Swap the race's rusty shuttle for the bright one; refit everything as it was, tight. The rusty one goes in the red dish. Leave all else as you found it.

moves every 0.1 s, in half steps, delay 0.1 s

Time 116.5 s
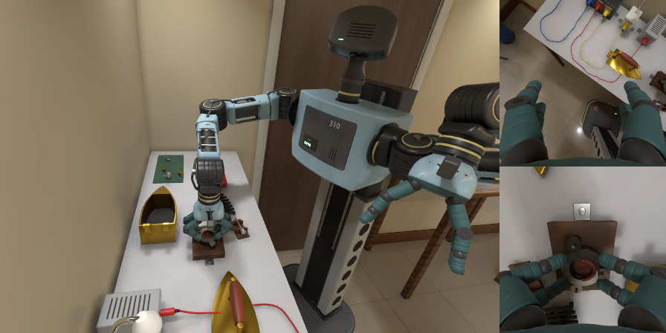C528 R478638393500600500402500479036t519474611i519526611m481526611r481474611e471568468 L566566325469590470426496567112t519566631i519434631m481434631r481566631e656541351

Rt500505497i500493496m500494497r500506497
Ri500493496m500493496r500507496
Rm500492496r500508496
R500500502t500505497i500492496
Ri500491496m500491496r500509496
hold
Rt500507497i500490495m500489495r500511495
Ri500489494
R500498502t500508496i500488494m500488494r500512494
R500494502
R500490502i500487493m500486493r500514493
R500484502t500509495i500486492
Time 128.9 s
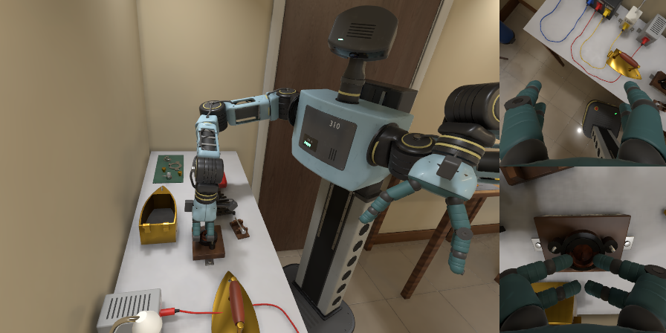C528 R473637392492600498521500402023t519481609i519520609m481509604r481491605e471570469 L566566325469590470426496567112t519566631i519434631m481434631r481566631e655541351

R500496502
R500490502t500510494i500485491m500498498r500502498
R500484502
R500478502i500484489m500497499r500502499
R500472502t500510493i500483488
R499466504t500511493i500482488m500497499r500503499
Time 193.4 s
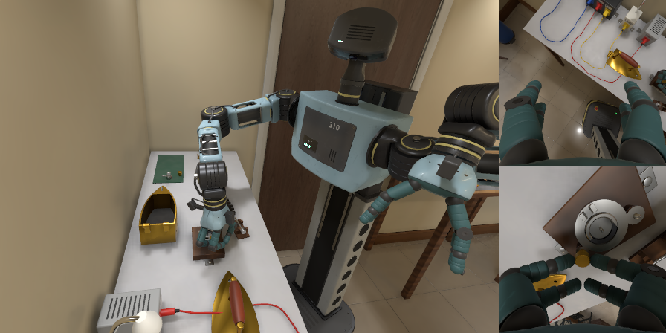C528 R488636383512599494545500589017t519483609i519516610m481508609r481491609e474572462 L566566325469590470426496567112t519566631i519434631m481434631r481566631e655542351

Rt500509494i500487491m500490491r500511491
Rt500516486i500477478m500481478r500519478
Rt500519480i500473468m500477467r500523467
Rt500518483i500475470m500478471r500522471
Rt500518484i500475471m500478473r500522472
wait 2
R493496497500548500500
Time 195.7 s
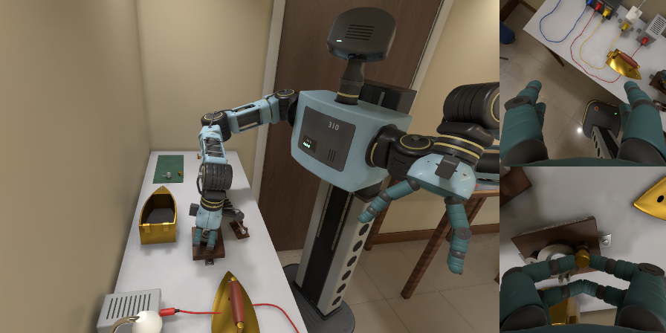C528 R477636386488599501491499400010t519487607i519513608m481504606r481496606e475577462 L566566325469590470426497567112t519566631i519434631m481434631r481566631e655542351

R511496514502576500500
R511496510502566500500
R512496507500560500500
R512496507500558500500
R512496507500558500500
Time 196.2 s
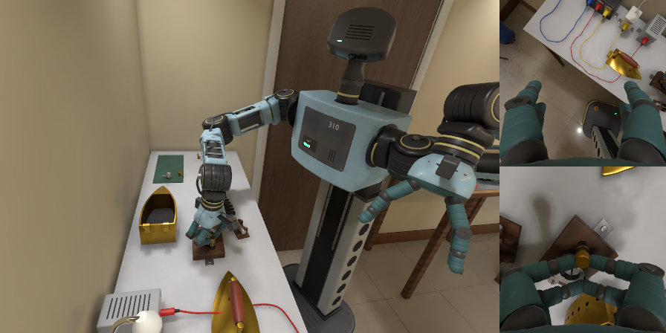C528 R478636389490599508439500421010t519487607i519513608m481504606r481496606e477580461 L566566325469590470426497567112t519566631i519434631m481434631r481566631e655542351

R514496505500558500500
R514496505500558500500i500475470e503502495
R513496503500558500500
R513496503500556500500
R513496503500556500500
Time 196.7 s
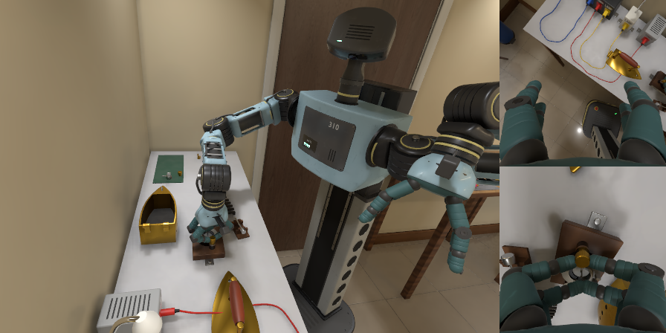C528 R480636390494599511413500451010t519487607i519513608m481504606r481496606e477581461 L566566325469590470426497567112t519566631i519434631m481434631r481566631e655542351

R515496501500556500500
R515496501500558500500
R514496499500558500500
R514496499500558500500
R514496497500558498500
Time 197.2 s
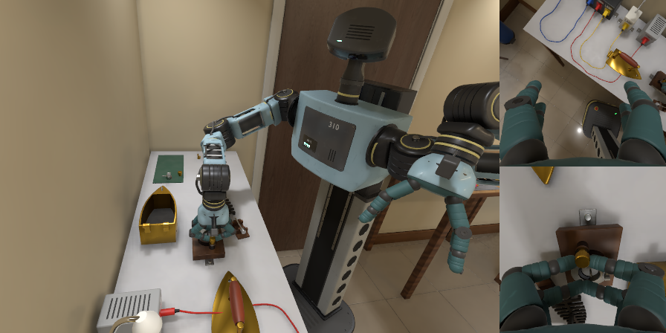C528 R482636391498599513401500487010t519487607i519513608m481504606r481496606e478583460 L566566325469590470426497567112t519566631i519434631m481434631r481566631e655542351

R514496497500558498500
R511496495500558498500
R511496495500558500500
R511496495500558500500e503504497
R511496493500558500500
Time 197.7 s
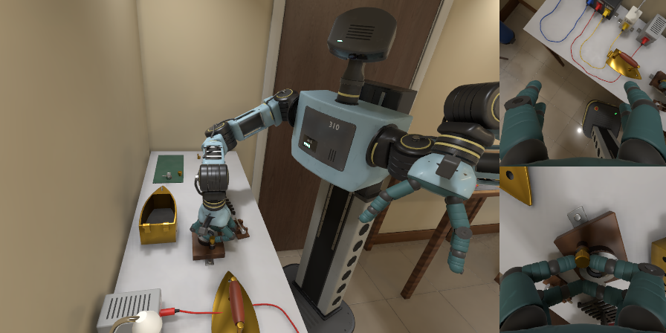C528 R484636391504599512403500526010t518487607i519513608m481504606r481496606e479586460 L566566325469590470426497567112t519566631i519434631m481434631r481566631e655542351

R511496493500558500500
R510496491500558500500
R508496492500558500500
R508496492500556498500
R504496493500542498500
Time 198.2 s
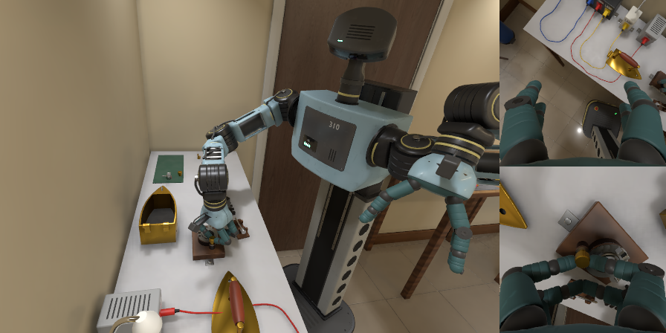C528 R486636390508599510421500561010t518487607i519513608m481504606r481496606e480588460 L566566325469590470426497567112t519566631i519434631m481434631r481566631e655542351

R503496495
hold
R500500502500500500500
hold
hold
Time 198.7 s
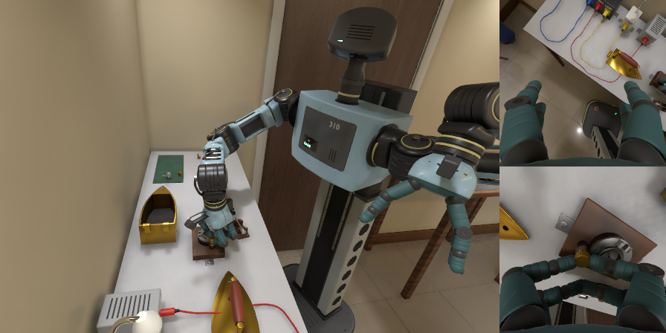C528 R487636389510599509432500573009t518487607i519513607m481504606r481496606e481589461 L566566325469590470426496567112t519566631i519434631m481434631r481566631e655542351

Rt500517485i500475469
hold
R498498499
R499496494500518500500
R497494488500540500500
R497494488500542500500
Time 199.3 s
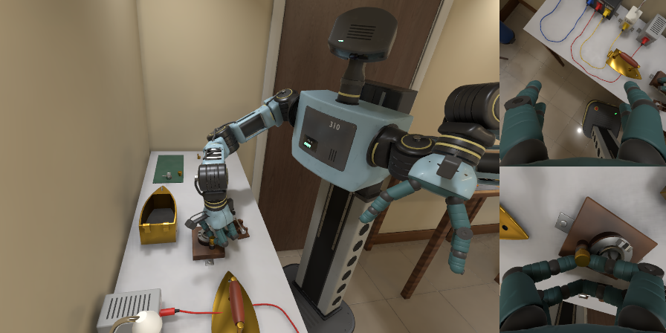C528 R487636389510599509434500575009t519487607i519512607m481504606r481496606e481589461 L567566325469590470426496567112t519566631i519434631m481434631r481566631e655542351

R495494489500530500500
R494494491
Rt500518483i500475471
hold
hold
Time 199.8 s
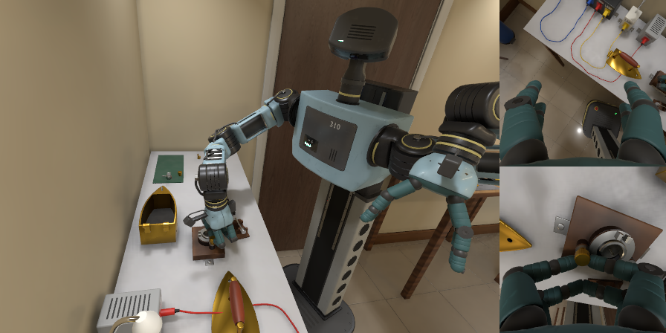C528 R488636389511599507447500585008t518488607i519512607m481504606r481496606e482590460 L567566325468590470426496567112t519566631i519434631m481434631r481566631e655542351

R498502499500500500500
hold
R496500499
hold
hold
R498500500
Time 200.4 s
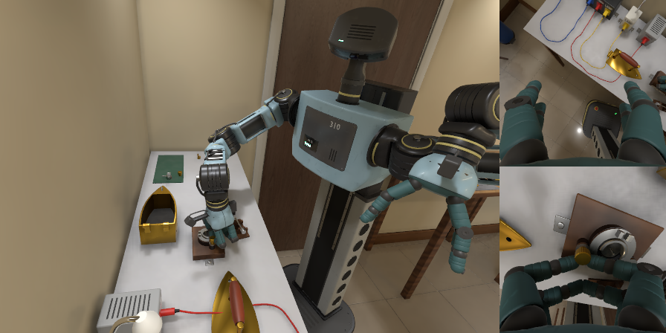C528 R489636389511599507447500585006t518489606i519511607m481504606r481496606e482591461 L567566325468590470426496567112t519566631i519434631m481434631r481566631e655542351

Rt500516485m500479473
Rm500480473r500521472
Rt500512489i500481479m500478472r500523471
Rt500511489r500522471
Rt500510490i500483480m500479473r500521472
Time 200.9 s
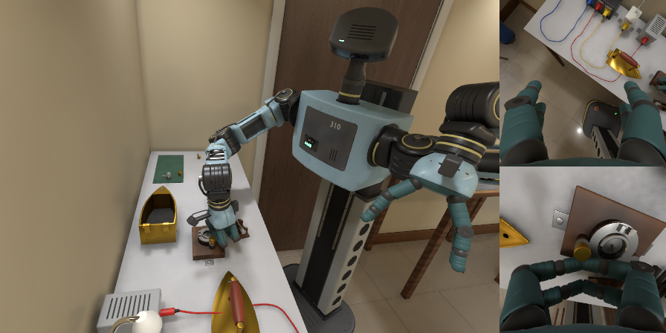C528 R490637390511599507447500585000t518495604i519505604m481504606r481496606e482591462 L567566326468590470426496567112t519566631i519434631m481434631r481566631e655542351

Rt500503495i500490488m500487484r500513483
Rt500491502i500506500m500506498r500494497
R488498493t500483505i500517505m500519503r500481503
Rt500484505i500519505m500520504r500480504
Ri500515504m500515504r500486504
Rt500498501i500507502m500506502
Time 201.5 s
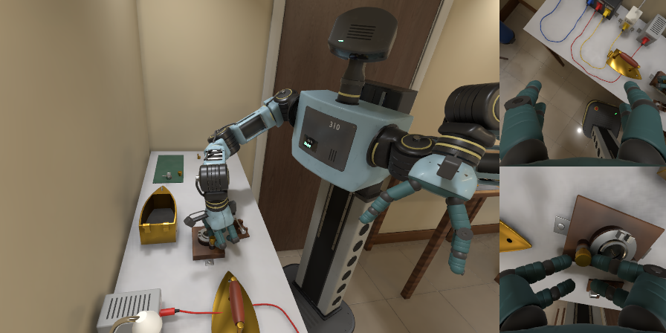C528 R488637388511599507447500585026t518478609i519520609m481520608r481480608e482591461 L566566325469590470426496567112t519566631i519434631m481434631r481566631e655542351

Rt500501500i500501500m500501501r500499501
Ri500497499m500499500r500501500
Rt500502500m500498500r500502500
Ri500497500m500498500r500502500
Rm500498500
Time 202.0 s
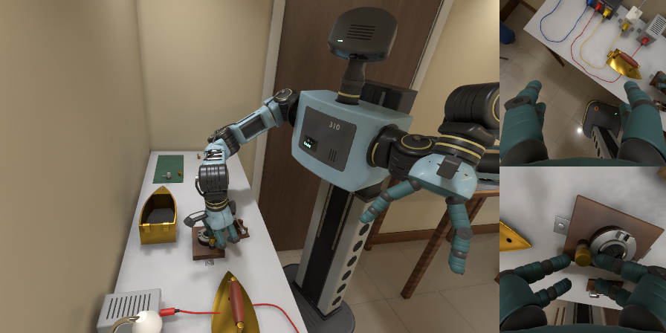C528 R488636389511599507447500585027t518479609i519522609m481522609r481478609e482591461 L566566325469590470426496567112t519566631i519434631m481434631r481566631e655542351

Rr500501500
R495496503498478500500m500499500r500501500
R486492503498444500500m500499500r500501500
R479492505498410500500
R479494507500390500500t500501500i500499500m500499500r500501500
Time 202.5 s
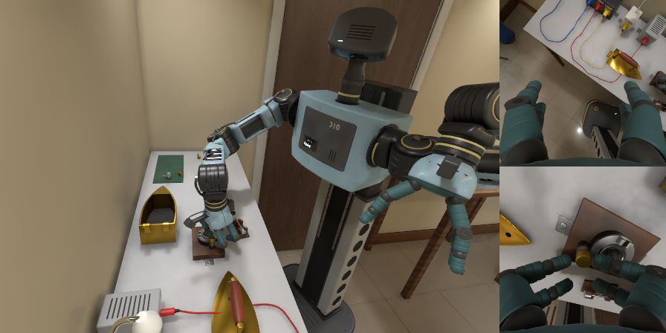C528 R487636389510599508434500575025t518480609i519520609m481521609r481479609e481590461 L566566325469590470426496567112t519566631i519434631m481434631r481566631e655542351

R479496509500382500500
R481498508500380500500e487470497
R481498506500380500500
R481498505500380500500
R484498504500404500500
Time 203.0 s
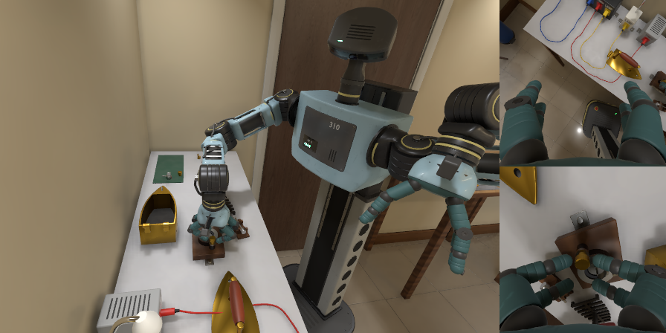C528 R483636390501599513400500504023t518481609i519519609m481520609r481480609e479585459 L566566325469590470426496567112t519566631i519434631m481434631r481566631e655542351

R490498502500440500500t500501500i500499500m500499500r500501500
R496498501500472500500t500505500i500495500m500495500r500505500
hold
Rt500505500i500495500m500495500r500505500
Rt500499500i500495500m500495500r500505500
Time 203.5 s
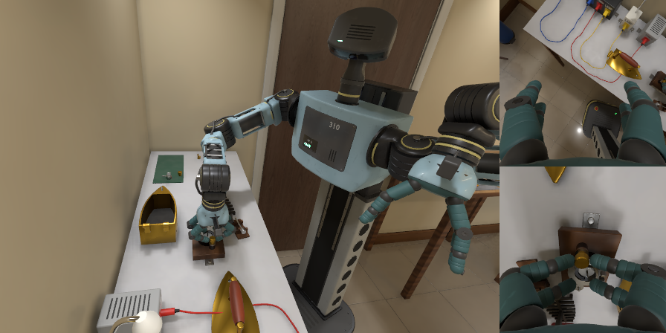C528 R481635390496599513405500470015t518484610i519516609m481516609r481484609e478582459 L566566325469590470426496567112t519566631i519434631m481434631r481566631e655542351

Ri500500499m500495500r500505500
Ri500500499m500495500r500505500
Rt500500499m500495500r500505500
Rm500495500r500505500
Rm500495500r500505500
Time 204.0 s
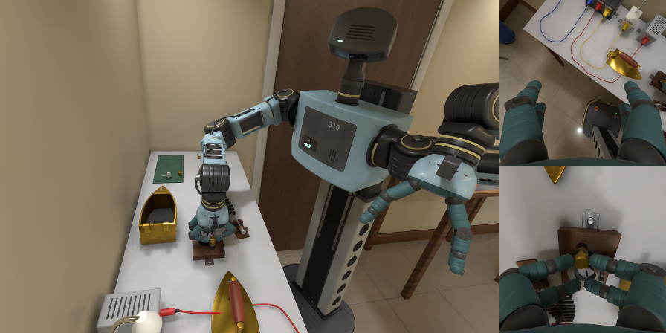C528 R481635390496599513405500470016t518482609i519515609m481509609r481491609e478582459 L566566325469590470426496567112t519566631i519434631m481434631r481566631e655542351

Ri500499500m500500499r500500499
Rt500510493i500486489m500488489r500512489
Rt500517485i500477477m500480476r500520476
Rt500520481i500474469m500477470r500523470
Rt500518483i500476472m500478473r500522473
Rt500518484i500476472
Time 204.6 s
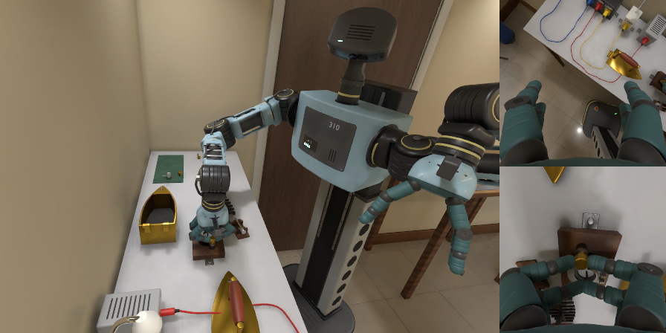C528 R481636390496599513405500470010t518485607i519512607m481504606r481496606e478582459 L566566325469590470426496567112t519566631i519434631m481434631r481566631e655542351

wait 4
R501494504
hold
hold
R503494503498518500500
R507494504498534500500
R510494506498550500500
R509494504498554499500
R511494504498556499500
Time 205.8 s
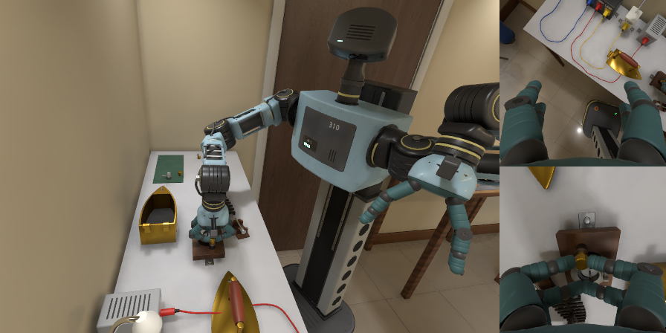C528 R482636390498599513401500487010t518486607i519512607m481504606r481496606e479583459 L566566325469590470426496567112t519566631i519434631m481434631r481566631e655542351

R510494506500556500500
R508494508498546500500
R506494509498536500500e499500502
R506496509498526500500t500516486i500476470
R506496509498522500500
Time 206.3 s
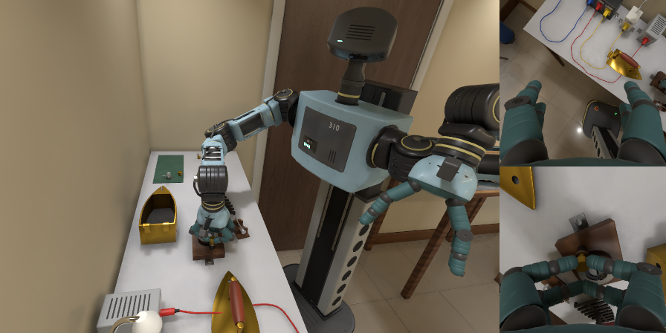C528 R483636389503599513402500519008t518487606i519511608m481504606r481496606e480585459 L566566324469590470426496567112t519566631i519434631m481434631r481566631e655542351

R501498506500498500500
hold
hold
R501498506498496500500
hold
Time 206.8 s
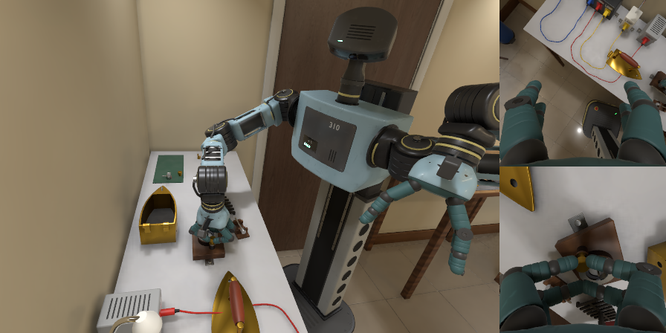C528 R483636389503599514402500520007t518487606i519511608m481504606r481496606e480585458 L566566325469590470426496567112t519566631i519434631m481434631r481566631e655542351

R502498508498502500500
R509496512496522501500
R514496517496542501500
R514496517496540501500
hold
R510496518499512502500
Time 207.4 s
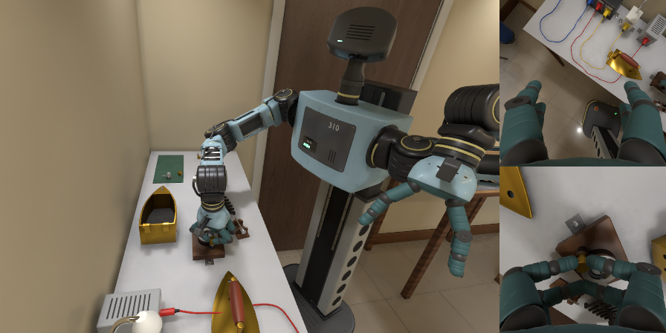C528 R484636389505599512406500535007t518488606i519511608m481504606r481496606e480586460 L566566324469590470426496567112t519566631i519434631m481434631r481566631e655542351

hold
hold
hold
R504496507498500500500
hold
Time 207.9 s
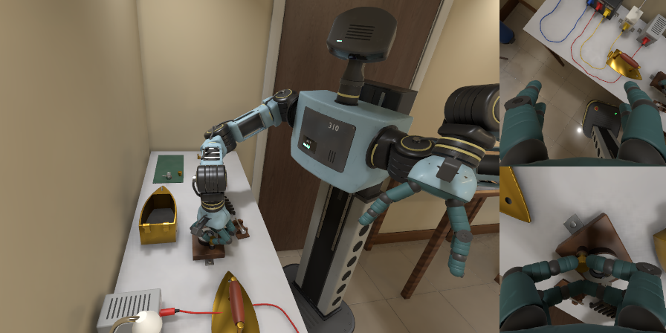C528 R484636389505599512408500539007t518488606i519511608m481504606r481496606e480586460 L566566324469590470426496567112t519566631i519434631m481434631r481566631e656542351

hold
hold
R501498504500500500500
hold
Rm500479474r500521474
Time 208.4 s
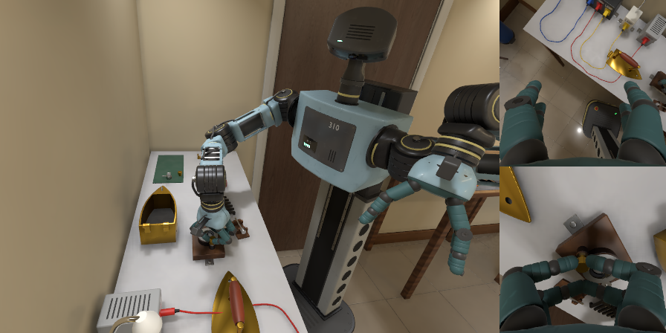C528 R484636389506599513408501539007t518488606i519511608m481504606r481496606e480586459 L566566325469590470426496567112t519566631i519434631m481434631r481566631e656542351

Rm500480474r500520474
R501498504500500500500t500516485i500476471
Rm500481474r500519474
R501498504r500518474
Rm500482474
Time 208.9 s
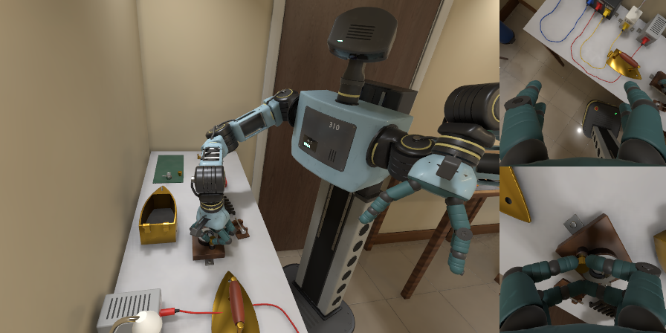C528 R484636388506599513408501539007t518488606i519510608m481504605r481496605e481586458 L566566325469590470426496567112t519566631i519434631m481434631r481566631e655542351

Rt500513488i500479477m500486480r500514480
Rt500505496i500491493m500497494r500503494
Rt500498500i500503500m500507501r500493501
Rt500496500i500505500m500510502r500490502
Rt500494500i500507500m500511502r500490502
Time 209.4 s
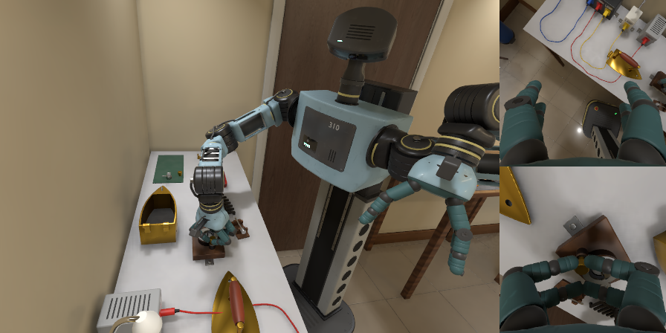C528 R484636388506599513408501539007t518487606i519510607m481508604r481492604e481586458 L566566325469590470426496567112t519566631i519434631m481434631r481566631e655542351

Rt500492501i500509501m500513503r500487503
Rt500494502i500508501m500510503r500490503
Rt500499502i500505501m500506503r500494503
Ri500501501m500502502
hold
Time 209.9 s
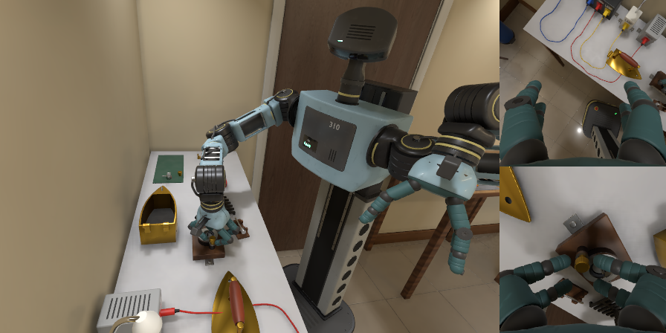C528 R484636389506599513408501539025t518479609i519520608m481522608r481478608e481586458 L566566325469590470426496567112t519566631i519434631m481434631r481566631e655542351

Rm500499501r500501501
hold
Rm500499500
Rm500499500r500501500
hold
Rm500499500
Rm500499500r500501500
R500502502497500503500m500499500
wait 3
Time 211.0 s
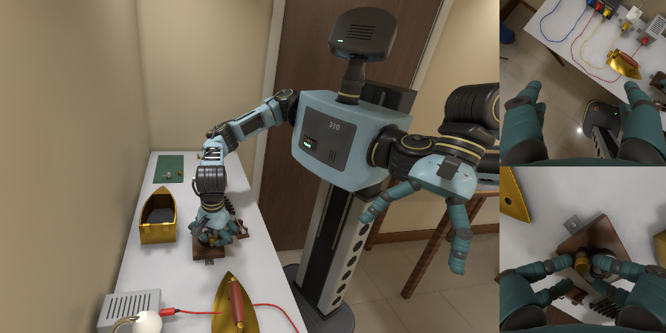C528 R484636388505599512408500539023t518480609i519520609m481520609r481480609e480586459 L566566325469590470426496567112t519566631i519434631m481434631r481566631e655542351

hold
R507490511t500499500i500501500m500501500r500499500
R510480518
R510466518e487484513
R504458516i500501500e480468511
R493452524500498500500e470450521
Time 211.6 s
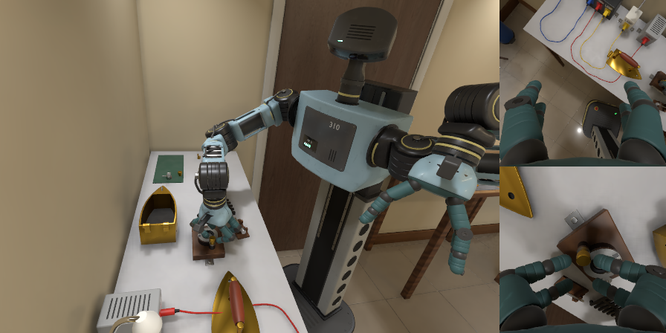C528 R485634390505599511408500539025t518479609i519520609m481521609r481479609e479586460 L566566325469590470426496567112t519566631i519434631m481434631r481566631e655542351

R479454544500496500500e466454539
R461462581500490500500e460466577
R444472614500484500500e461480608
R432482639500480498500e467486633
R424490651501478498500e478486645
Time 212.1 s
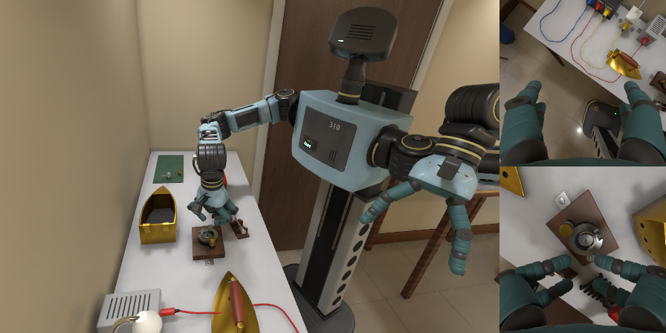C528 R480626400503599511406499535026t518479609i519521609m481521609r481479609e473578471 L566566325469590470426496567112t519566631i519434631m481434631r481566631e655542351

R423496656502478500500e490482650
R422500658502478500500
R422500658502478500500
R422500660502478500500
R422500660502476501500
